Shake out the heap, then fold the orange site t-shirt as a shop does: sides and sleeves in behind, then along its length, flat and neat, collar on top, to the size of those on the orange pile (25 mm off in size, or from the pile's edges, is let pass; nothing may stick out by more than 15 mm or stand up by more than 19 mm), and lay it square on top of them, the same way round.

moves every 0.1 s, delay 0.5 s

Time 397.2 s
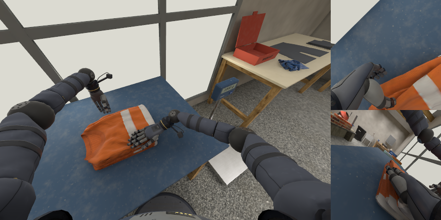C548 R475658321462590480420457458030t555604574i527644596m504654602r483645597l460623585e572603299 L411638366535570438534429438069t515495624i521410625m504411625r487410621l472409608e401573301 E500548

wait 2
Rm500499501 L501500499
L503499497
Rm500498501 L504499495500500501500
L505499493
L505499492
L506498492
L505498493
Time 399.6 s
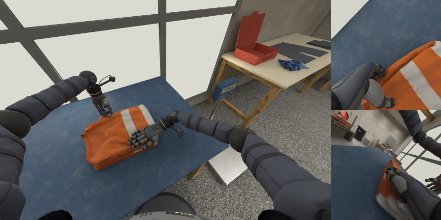C548 R475658321462590480420457458030t555604574i527644596m504653602r483645597l460623585e572603299 L420635354534571439535430438069t515495624i521410625m504411625r487410621l472409608e388572291 E500548

hold
hold
Lm500499500
hold
Rm501499501 L499500501
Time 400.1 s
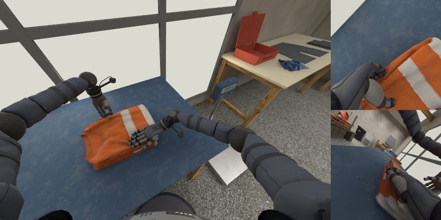C548 R475658320462590480420457458030t555604574i527644596m504653602r483645597l460623585e572603299 L421635352535571439535430438069t515495624i521410625m504411625r487410621l472409608e387572290 E500548

L498499504
L496498507
L494497510
L494496512
L494497513
L494498513
L495498514
L495498514
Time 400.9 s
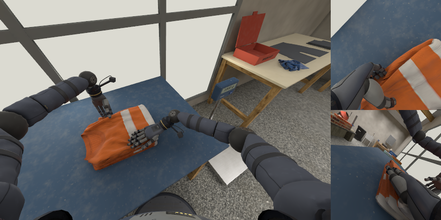C548 R475658320462590480420457458030t555604574i527644596m505653602r483645597l460623585e572603299 L420635354535571438535429439070t515495624i521410625m504410625r487410621l472409608e389572292 E500548

Rm500500501 L496499514
L498501513
L502504512
Rm500500499 L505505510
Rm500501498 L505504508
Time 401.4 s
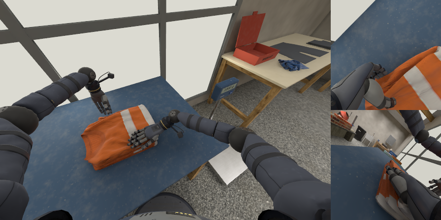C548 R475658320462590480420457458030t555604574i527644596m505653602r483645597l460623585e572603299 L416633362535571438535429439070t515495624i521410625m504410625r487410621l472409608e395572297 E500548

L503502505
hold
Rm499501497
Rm499501497 L499500500
Rm499501496
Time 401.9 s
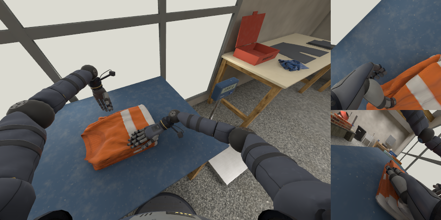C548 R475658320462590480420457458030t555604574i527644597m505653603r483645597l460623585e572603299 L417635368535571438535429439070t515495624i521410625m504410625r487410621l472409608e404572303 E500548

hold
Rm500502494
Rm500501498
Rm501498503
Rm501497505
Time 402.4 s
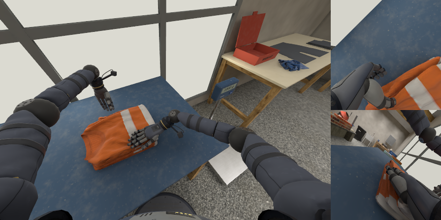C548 R475657320462590480420457458030t555604574i527644597m504654602r483645597l460623585e572603299 L417635368535571438535429439070t515495624i521410625m504410625r487410621l472409608e405572303 E500548

Rr499500500 L502500501
Rm500499503 L505500502501500499500
Rm500500502 L510500503502501499500
Rm500500501 L514500504503502499500
Rr500499500 L516500505503502499500e502498501
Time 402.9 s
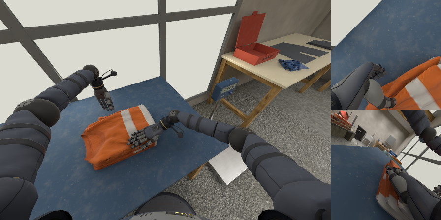C548 R475658320462590480420457458030t555604574i527644597m504653600r483645597l460623585e572603299 L417635368535571438535429438070t515495624i521410625m504410625r487410621l472409608e405572303 E500548

Rm500501499 L516501505503501498500e502498501
L516501505503501498500
L516501505503502499500
Rm500501498 L516500505503502499500
L516500505503501499500
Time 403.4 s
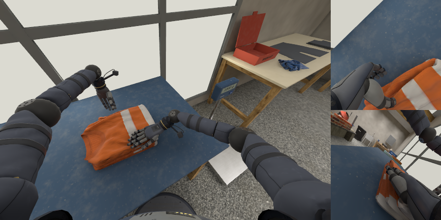C548 R475658320462590480420457458030t555604574i527644597m504653603r482645597l460623585e572603299 L423635370534573440533431435070t515495624i521410625m504410625r487410621l472409608e405572304 E500548

L516501505503501499500
Rm500501497 L516501504502502499500
Rm500501497 L516501503501503499500
R500501500m500501496 L517501503501503499500
Rm500502495 L516500502501503499500
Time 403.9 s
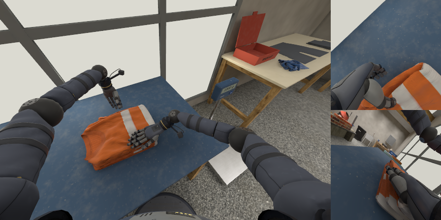C548 R475658320462590480420457458030t555604574i527644597m504654602r482645597l460623585e572604299 L431636373535575444529434431070t515495624i521410625m504410625r487410621l472409608e407573304 E500548

Rm500503494 L516500501500503499500
Rm500500499 L514499497
Rm500499502r501500501 L512498491
Rm500499503 L508498486
Rm500499503 L506499484
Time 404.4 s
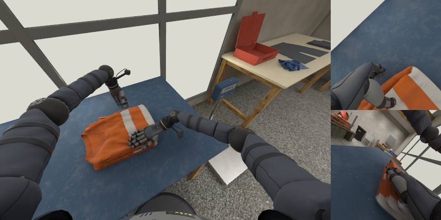C548 R475658320462590480420457458031t555604574i527644597m504655601r482645597l460623585e572604299 L439636375534576444525435428070t515495624i521410625m504410625r487410621l472409608e411574306 E500548

Rm500498503 L505500486
L504500490e490498495
L502500494
Rm500499501 Lm500501500
Rm500499502
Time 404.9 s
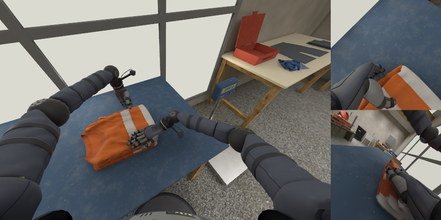C548 R475658320462590480420457458031t555604574i527644597m504656599r482645597l460623585e572604299 L446636371533576443523435427070t515495624i521410625m504410625r487410621l472409608e407574304 E500548

hold
hold
Rr500500501
Rm500499501
L499500499
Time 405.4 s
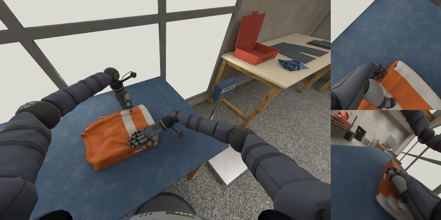C548 R475658320462590480420457458030t555604574i527644597m504654601r483645597l460623585e572604299 L447636367533576443523435427070t515495624i521410625m504410625r487410621l472409608e404574303 E500548

Rr500500499 L496500498
Rm500498501r499500500 L493500496
Rr500500499 L491499494499500500500
L489499493498500499500
Rr500499500 L489500493
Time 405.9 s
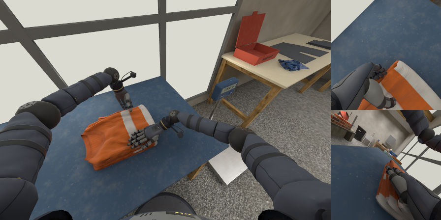C548 R475658320462590480420457458030t555604574i527644597m504654602r483645598l460623585e572604299 L447636367533575443523435427070t515495624i521410625m504411625r487410621l472409608e404574303 E500548

L489500493499501500500
L489499493498501500500
L489499493
L489500493498500499500
Rm500500501 L489500493
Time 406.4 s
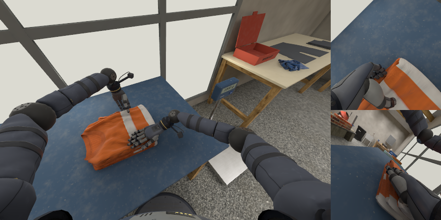C548 R475658320462590480420457458030t555604574i527644597m504653602r482645597l460623585e572604299 L443635364533574442523434428069t515495624i521410625m504411625r487410621l472409608e400574300 E500548

L489500493499500500500
L489500493499500501500
L489500493499501501500
L489500493
L489500493499501500500
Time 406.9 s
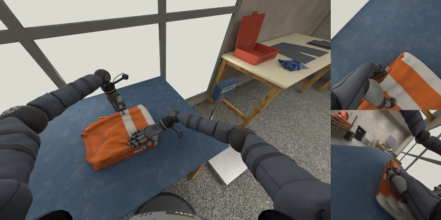C548 R475658320462590480420457458030t555604574i527644597m504653602r482645597l460623585e572604299 L437635360534572440521432430069t515495624i521410625m504411625r487410621l472409608e396574297 E500548

L489500493498501500500
Rm500499502 L489500493
L489500494499500501500
L489500494
L489500493499501500500
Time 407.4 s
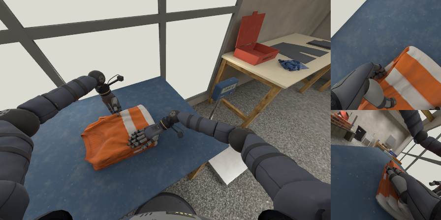C548 R475658320462590480420457458030t555604574i527644597m504654602r482645597l460623585e572604299 L431635356532572438521431431069t515495624i521410625m504411625r487410621l472409608e391574294 E500548

Rm500499501 L489500493
Rm500499500 L488500494e493495495
L488500494500500501500
L489499494
Rm500499500 L489500493
